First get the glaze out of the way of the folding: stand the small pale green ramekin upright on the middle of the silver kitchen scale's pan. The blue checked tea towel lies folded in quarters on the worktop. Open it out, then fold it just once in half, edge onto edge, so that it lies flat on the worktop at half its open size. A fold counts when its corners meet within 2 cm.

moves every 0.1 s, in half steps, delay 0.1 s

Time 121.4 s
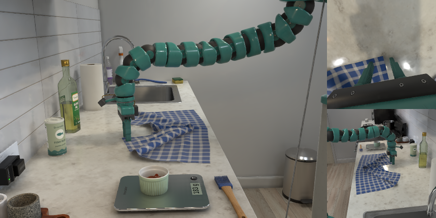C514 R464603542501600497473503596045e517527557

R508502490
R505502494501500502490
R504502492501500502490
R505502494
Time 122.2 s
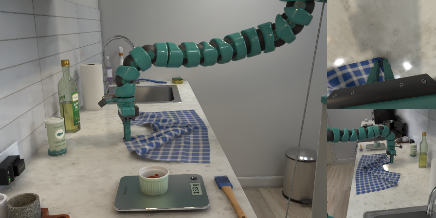C514 R465603539501600498474502596013e517527555

hold
hold
hold
R505500497504500502492
R505500494507500503492
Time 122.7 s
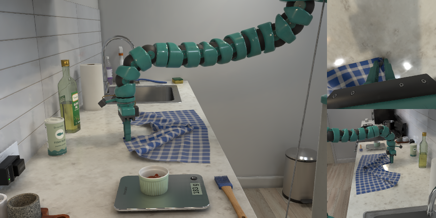C514 R465603539500600499474501596016e517527555

R506500491504500502492
R508500490499500498500
R505498494496500498493
hold
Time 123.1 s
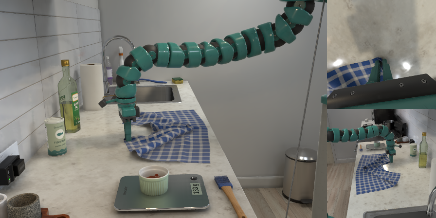C514 R466603537501600499474501596008e518527553

R503498501497500499500
R503496501
hold
R504494499
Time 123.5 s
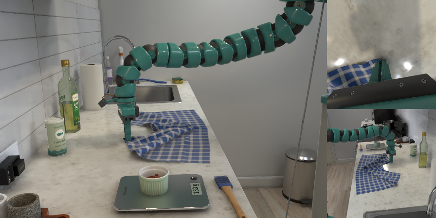C514 R465603537501600498474503596005e517527554

R509486499501500502490
R512476497504500502500
R515472494
R511472495503500501500e499472503
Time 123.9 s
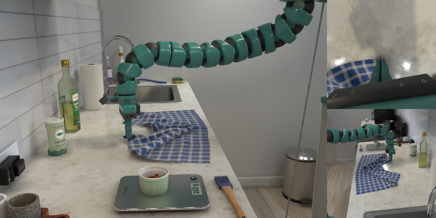C514 R467599536500600499474501596003e520527553

R508480497e493474507
Re493484507
R505498497500500500500
hold
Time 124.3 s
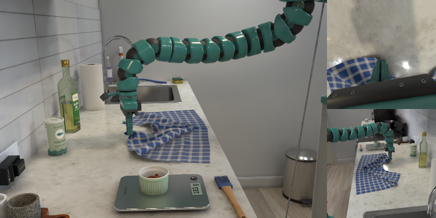C514 R468597536500600500474500596003e519523554

hold
hold
R504498502
hold
R506498501
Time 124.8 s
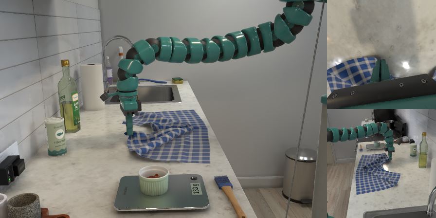C514 R468597536500600500474500596003e520523554

hold
hold
hold
R508488497500496507500
R513480494499492513500
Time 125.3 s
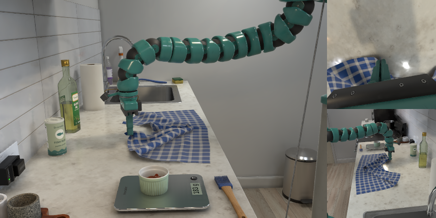C514 R468597536500600500473500596003e521523555

R516480492498492516500e543512502
R513484491499492513500e543526488
R509480489498494511500e539528479
R496470483497494514500e532530459
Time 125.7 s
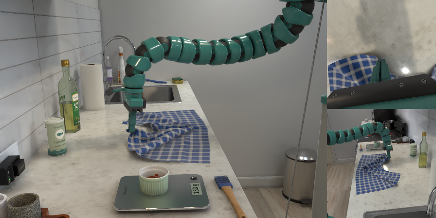C514 R470593533490599499468498595003e530526553

R494468485498494516500e537538434
R512484497501496512500e544548419
R527488501500494514500e558544415
R530478494499492520500e565530415
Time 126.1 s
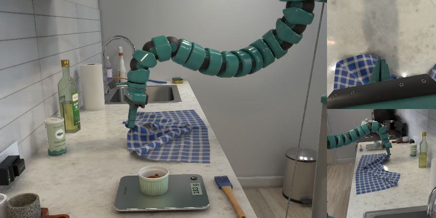C514 R471588532480598496465497594003e540534538

R530466487501488526500e568516415
R528460481501486530500e573510419
R533462478501484530500
R540462473505478525500
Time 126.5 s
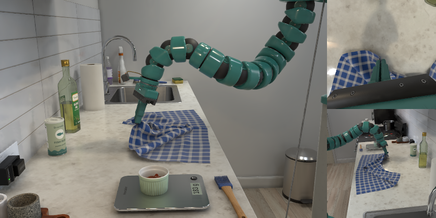C514 R476582529463593492458491590003e555536521

R548466467511472519500
R551464461515468519500
R553464457515468519500
R552468455513468520500
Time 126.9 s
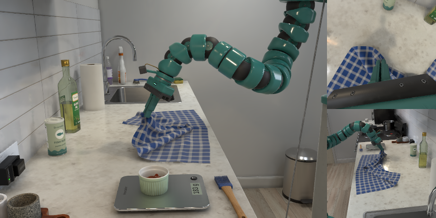C514 R486576523452587490444478580003e569535509

R552474455513468520500e552552470
R553482454515468519500e551558475
R556484450518466516500e560534471
R560494450520466508500e562502467
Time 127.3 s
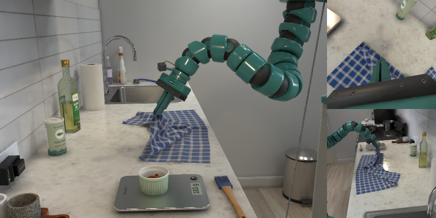C514 R497572514444582487432464563003e581542502

R559506452521466503500e553500471
R559516455522468500500e550512478
R558522458522468500500e551516482
R557526456521468498500e552512484
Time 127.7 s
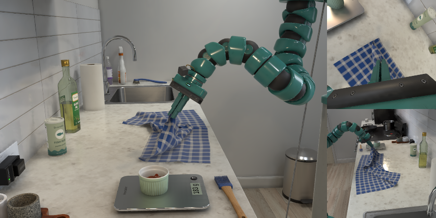C514 R508575505446583486420455540003e592543497

R557530456521470498500e550514485
R556538457518476495500e548520489
R555548460514484493500e544524494
R556562462509492489500e542524498
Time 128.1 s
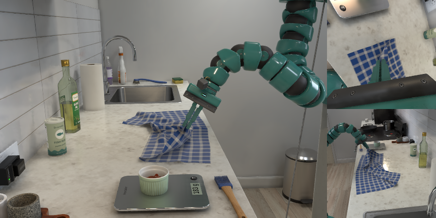C514 R519582496451586488413453517003e603547495

R555568463508496487500e540524499
R541562472505498489500e529526504
R528550481e517534510
R518538490e510538515
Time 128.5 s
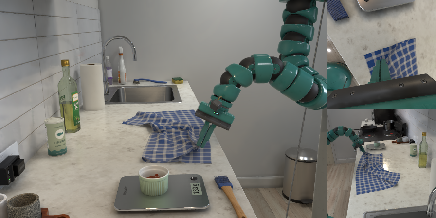C514 R528596489458590491409459513003e609553495

R511526495
R508512497
hold
hold
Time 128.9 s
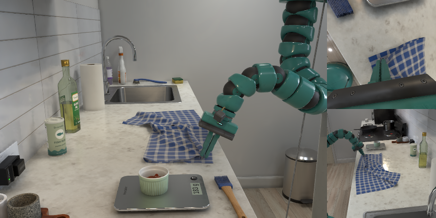C514 R530601488458591491409460513003e610556497

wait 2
R502496499500500500516
R502494499500500500533
R503494501
R503494501500500500538
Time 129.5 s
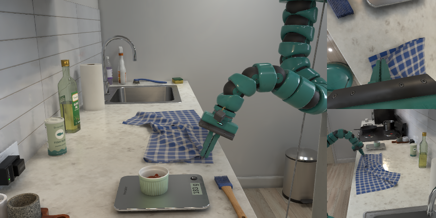C514 R530600488459591491409460513003e610556497

R503494501
hold
hold
R503496501
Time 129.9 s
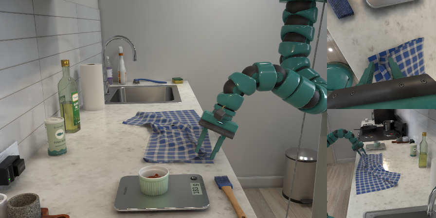C514 R530599488459591491409460513041e610556496

R512494499
R525490498
R537480497
R540468499e535476491
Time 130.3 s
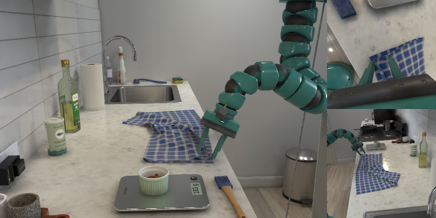C514 R533598488459591491409460513041e614555496

R528454505500502500500e523460484
R508448516497508499500e503458483
R478464539493518497500e474472494
R457484561488528496500e451486507
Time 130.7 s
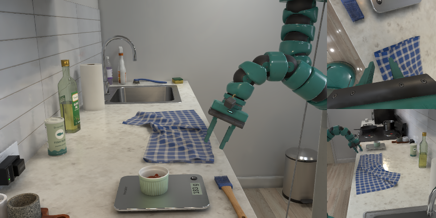C514 R537589490458590491410460517041e615548494

R444494574485536496500e437492514
R444496577486536497500e435492518
R444496577486536497500e431492520
R444496577484536498500e427502528
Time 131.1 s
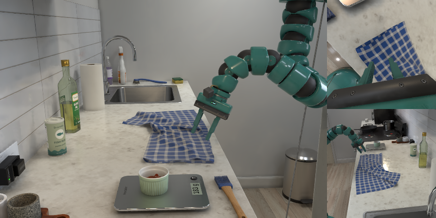C514 R525588505459591492416465542041e601546497

R442496575484536498500
R444496577484536498500
R444498577485536496500
R444498577485536496500
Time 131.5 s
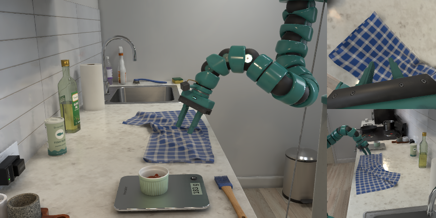C514 R513588521458591492430473566041e585546505

R444498574484534498500
R444500574484536498500
R446502573488536493500
R446504573490534490500
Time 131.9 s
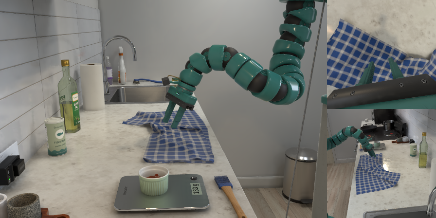C514 R501588537459591493449483584041e570545515

R447504575494534487500
R449504574494534485500
R446504573494534485500
R446506573494534485500
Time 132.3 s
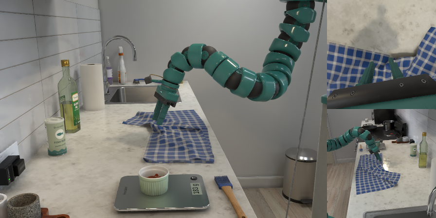C514 R489590553468595498470492595041e554545530

R448508569496534483500
R448508569496534483503
R448510569496534483500
R446506570495534486500
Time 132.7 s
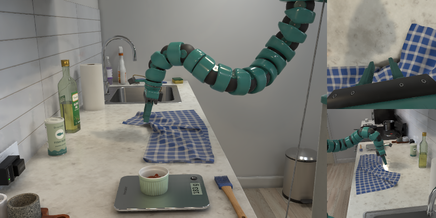C514 R478593567480598502493497600041e539543550

R452506564495532486500
R457506561495530486500
R462506555495526489500
R464506551496524491500e441460588
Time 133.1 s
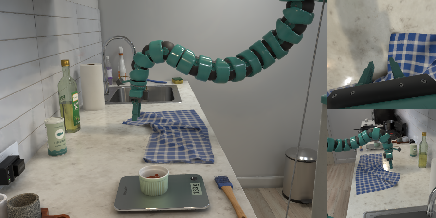C514 R468595581492600503516499599044e526536574

R464502546496524491500e437450572
R467498537497520492500e442438554
R478498527497516495500
R487496513497510499500
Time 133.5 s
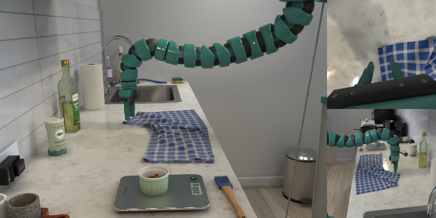C514 R461597591500600501531499595044e516524586

hold
R502496499
hold
hold
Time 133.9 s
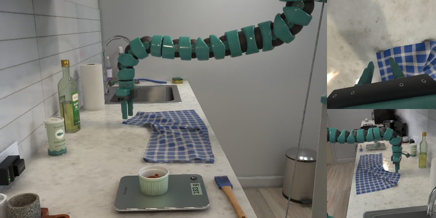C514 R460596592500600500534500594044e515523587

R504506495502502499500
R505516494503506498500
R507524493503508498500
R507524496503508501500
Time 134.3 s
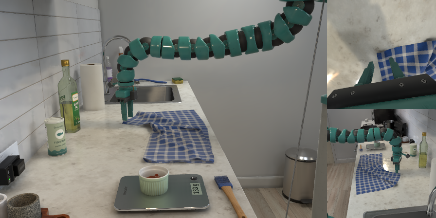C514 R460599591501600501537498593044e514523585

R505522497
R503516498501502502500
R502508499
R504502499
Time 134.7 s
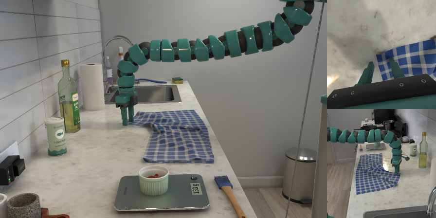C514 R460603590501600502540497592044e514525584

hold
hold
R507502503500500500493
R509502506500500500487
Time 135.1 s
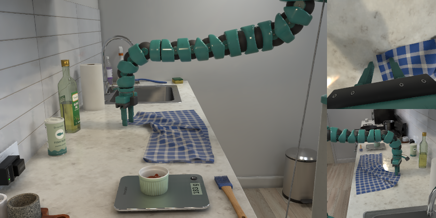C514 R460603590501600502540497592044e514525584

R508502509
R508502509500500500489
R508502509e498492511
R507502507500500500490e497490509
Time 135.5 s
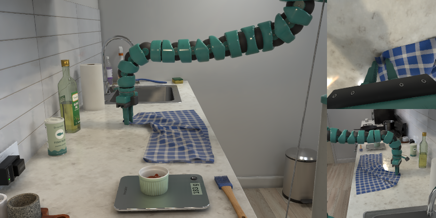C514 R461603592501600503540497592023e515526585

R508502509499500498490e497494507
R510502508499500498503e502500506
hold
hold
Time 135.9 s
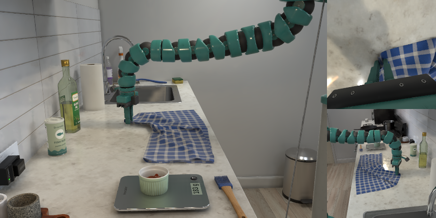C514 R461603593501600502540497592012e515526586

hold
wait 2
R506500505497500502492
R508500509494500502492
R510500510496500501492
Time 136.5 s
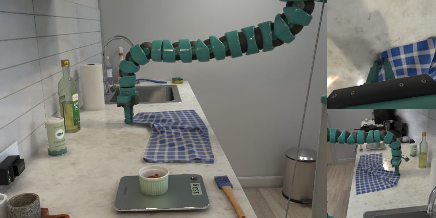C514 R461603594500600501540499592016e516527588

R511498509502500499500
R509498506504500499494
R506498501503500498500
hold
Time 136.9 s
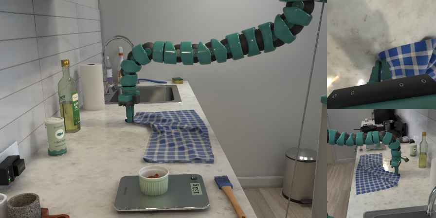C514 R462603595500600502540498592006e516528588

hold
R504496499
R506494501
R509484503498500501495
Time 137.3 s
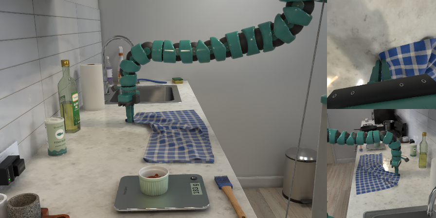C514 R462603595501600502540498592004e516527588

R512476504
R511472505498498501500e507486514
R510470508498498501500e507468524
R512480507498500501500e506474523
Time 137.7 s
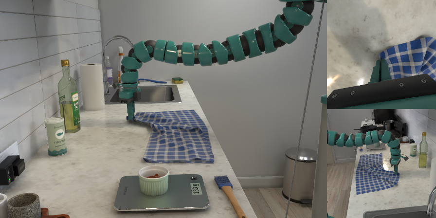C514 R464599596500600501540499592003e519526590

hold
hold
R502498499
hold
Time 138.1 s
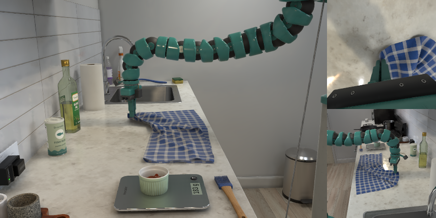C514 R464597597500600500540500592003e519525591

R506492501501502504500e507498507
R511484505502504511500e527506508
R518474509502506518500e547522502
R524466510501510523500
